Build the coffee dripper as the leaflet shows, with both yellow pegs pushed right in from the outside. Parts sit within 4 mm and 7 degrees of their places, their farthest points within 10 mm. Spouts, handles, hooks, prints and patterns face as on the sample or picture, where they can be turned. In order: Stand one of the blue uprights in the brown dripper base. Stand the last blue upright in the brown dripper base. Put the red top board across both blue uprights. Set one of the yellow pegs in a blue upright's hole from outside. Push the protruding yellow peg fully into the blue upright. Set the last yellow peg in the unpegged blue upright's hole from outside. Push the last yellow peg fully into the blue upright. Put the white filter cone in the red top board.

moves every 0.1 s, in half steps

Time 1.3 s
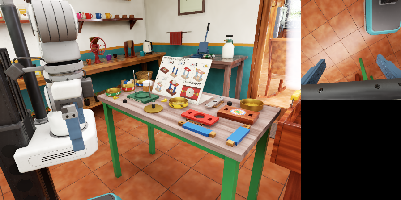C521 R455557339500600501471499596110e413465415

B501502413
R500500502 B500504429
B500503448
R504502500500498500500 B501503466
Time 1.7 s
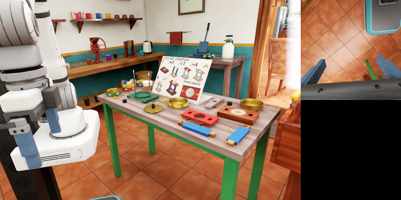C521 R443557330500600501484499599110e411465411

R502500502 B506504481
B515504488
B526503489
B535503489
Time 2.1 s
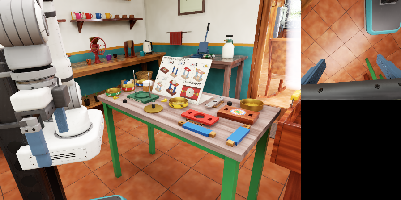C521 R450557332500600501484499599110e416465412

R504500502 B543502487
B549502487
B553501486
B555500486
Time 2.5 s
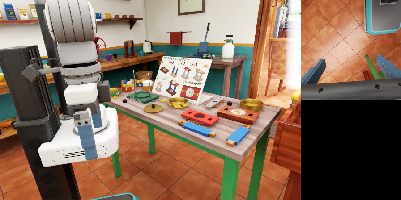C521 R470557335500600501483499599110e435465415

B554500486
B551499486
B545499486
B538499486
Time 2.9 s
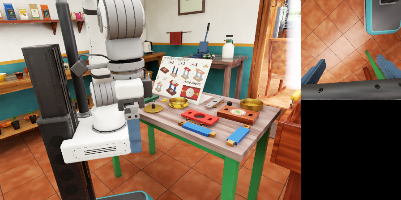C521 R490557339500600501483499599110e455465419

B528498486
B518498486
hold
hold
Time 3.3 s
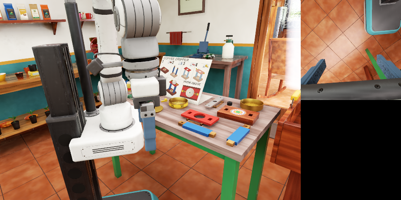C521 R494557339500600501485499599110e463465420

hold
hold
hold
hold
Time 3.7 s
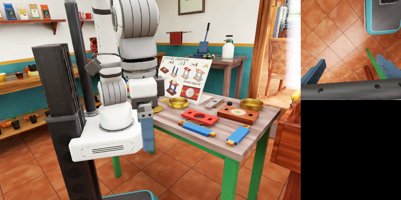C521 R494557339500600501485499599110e463465420

hold
R520510516498496504460 B500500500
R543520535496492506460
R565532555496488510460
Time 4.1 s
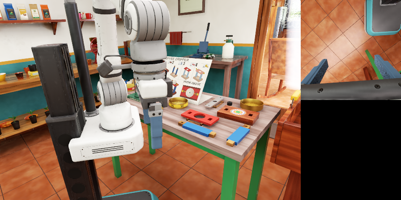C521 R499560343497600499482500598096e464465421

R575536565496486510460
R583542571494484512500
R585542571494484510500
R583542573494486510500
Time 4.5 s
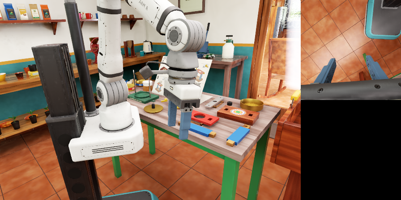C521 R515568357489599494471503596061e469465424

R583542571496486510500
R583542573496486510500
R583544573496486510500
R581542573496486510500
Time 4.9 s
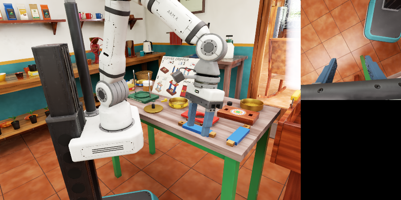C521 R532576372482598489462504592061e478466423

R583542573496486510500
R583542573496488510500
R583544573494488510500
R581544573494486510500
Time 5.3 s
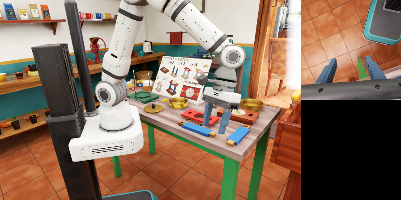C521 R548585386476596483454504588061e492471424

R581544573496486510500
R579542575496486508500
R579542575496486508500
R579542575496486510500
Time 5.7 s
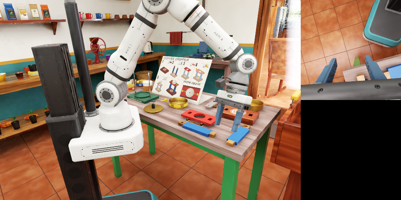C521 R564594401471593477445503583061e508478429

R581544573496486510500
R581544575496486510500
R579544575494486510500
R577544575494486510500
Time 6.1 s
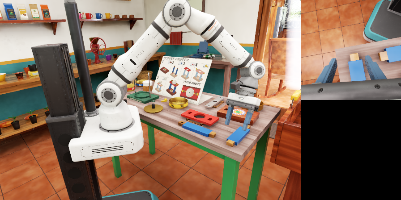C521 R580602416467590470437502577061e525490436

R575544571496486510500
R561536559496488508500
R545528543496492506500
R524514522
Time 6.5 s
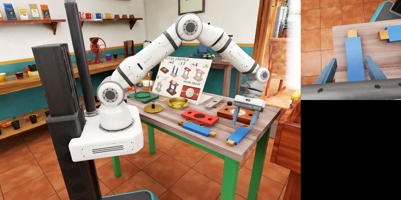C521 R592609427464587465431500572061e536503444

R508506508
hold
hold
hold
R494516500500498502500
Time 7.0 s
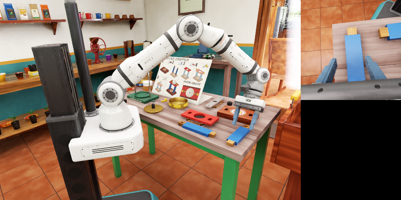C521 R592610427464587465431501572061e537505444

R490532500
R486542500502498502500
R488538500
R490528500
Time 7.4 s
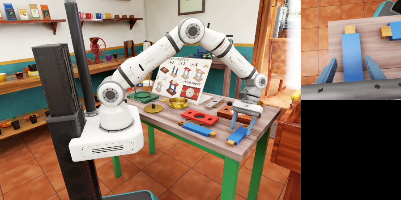C521 R590617427464586465430499572061e539507444

R494520502
R496510500
hold
hold
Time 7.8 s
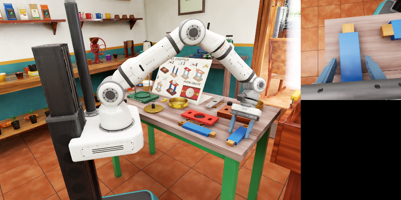C521 R589619427464586465430499572061e539508444

hold
R502500500500500500471
hold
R500500500
hold
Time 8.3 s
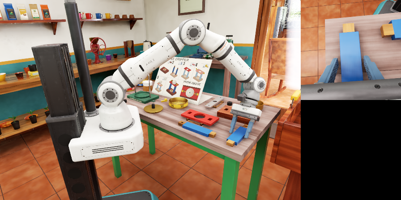C521 R589620427463586466430499572050e539508444

hold
hold
R500494500498500498500
R502474502492506494500
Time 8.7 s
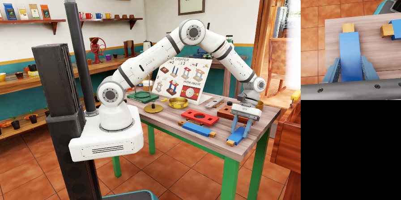C521 R589619427464586465430500572043e539508444

R506452506482512486500
R512440514468522472500
R518438520459530459500
R522442526457536449500
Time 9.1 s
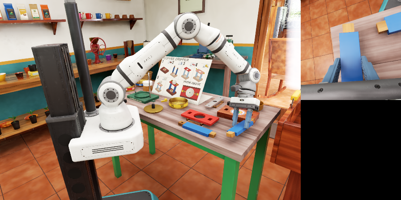C521 R591609429473584453443525578043e534502449

R526448530461536441500
R529452534467532437500
R531454538471530434500
R533456543477528432500
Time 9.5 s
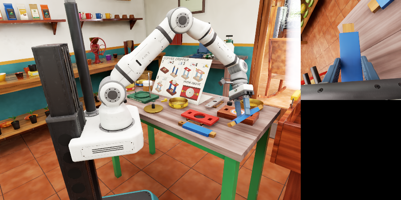C521 R597599436495577436480562576043e529496457

R535458545485526428500
R539460549493524426500
R541462551497522426500
R543466555503518426500
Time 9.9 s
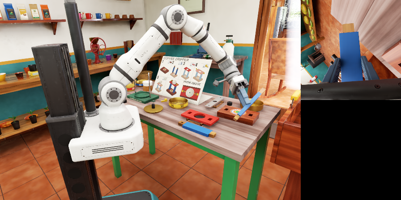C521 R605591445520568429525566571043e524493464

R545470557511516424500
R545474557519512426500
R543480557523510428500
R541490555529508432500
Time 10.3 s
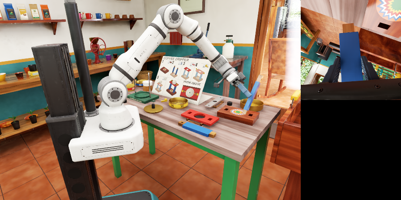C521 R614586456546558433559537572043e521492468

R539500553531504438500
R529516536527502454500
R518526522518500472500
R508520510510500486500
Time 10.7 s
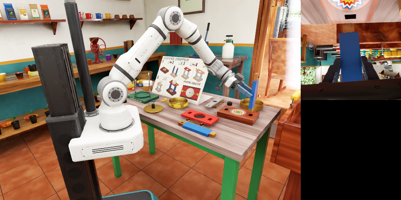C521 R620589464562551441567503574043e522494471

hold
hold
hold
R500500500
R498504500498500500500
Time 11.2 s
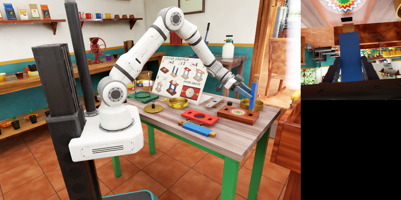C521 R621590465564551442567500574043e522495471

R498514498
R498520498496502500500
R498522498
R498522500
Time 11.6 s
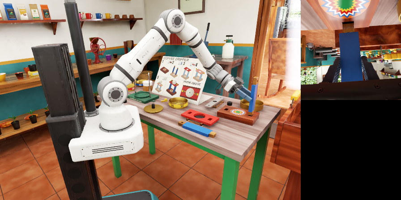C521 R621593465563550441568501573043e524497472

R498524498
R500528498
R502534498
R502532496
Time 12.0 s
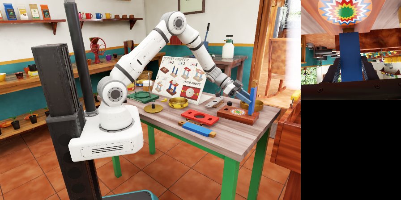C521 R620597465564549440568501573043e526499473

R502522496
hold
hold
R502500500500500500500
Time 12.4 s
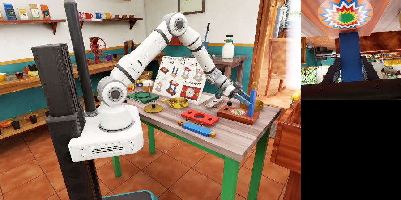C521 R620599465564549440568501573043e527500474

hold
hold
hold
R500500500500500500500
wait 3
R500500500500500500516
hold
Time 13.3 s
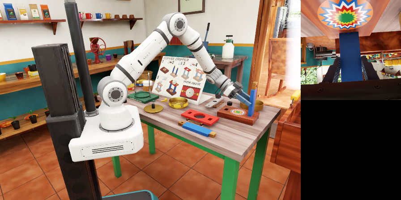C521 R620599465563549440568501573043e527500474

hold
hold
hold
hold
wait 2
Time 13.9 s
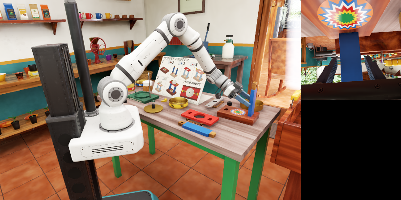C521 R621599465563549440568501573059e527500474

R480496508502500502500
R456492513504500504500
R424494505510500510500
R404500489514500514500
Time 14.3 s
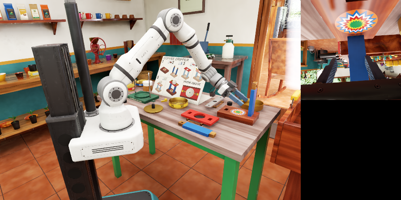C521 R610598466561555443568501573059e522496474

R392510474516502516500
R390514470514502516500
R390516468514502518500
R391516466516502518500
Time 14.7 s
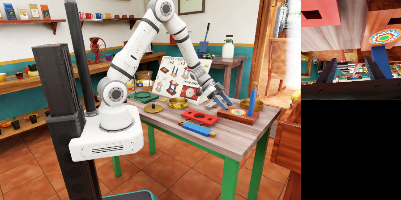C521 R591600461555565447568501573059e512485469

R391516466516502516500
R390518468516502516500
R390518470516502518500
R390518470516502518500
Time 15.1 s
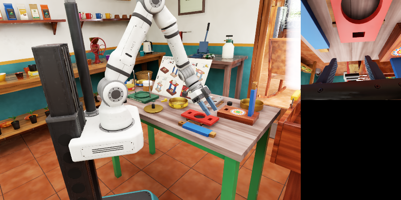C521 R566604454545577456569501572059e502476463

R390520472516502518500
R394522474516502518500
R414522481514502516500
R440520487510502512500
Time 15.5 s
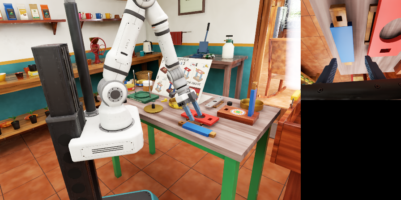C521 R547608450536586464570501572059e493471458

R470514496
hold
R498502500
hold
hold
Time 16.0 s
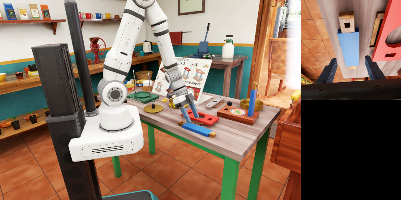C521 R545609449534587464570502571059e493471457

R504518496
R506536494502498500500
R508548492
R508544492
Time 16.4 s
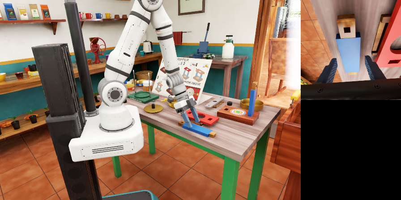C521 R546616448534587465569501572059e500474459

R504532494500500498500
R504520496
R500508498
hold
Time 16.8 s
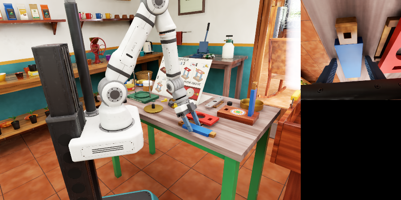C521 R546620447535587465569501572059e505478460

R500500500
hold
hold
R500500500500500500472
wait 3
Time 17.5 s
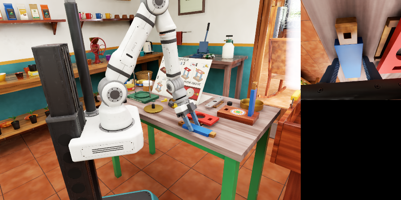C521 R546620447535587465569501572045e505478460

hold
hold
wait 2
R502488502498498500500
R504468504496492502500
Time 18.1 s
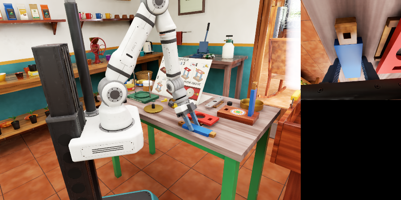C521 R546619448535587465569501572043e505478460

R512448508488478504500
R522442514478460508500
R534444523468446510500
R540450529460438513500
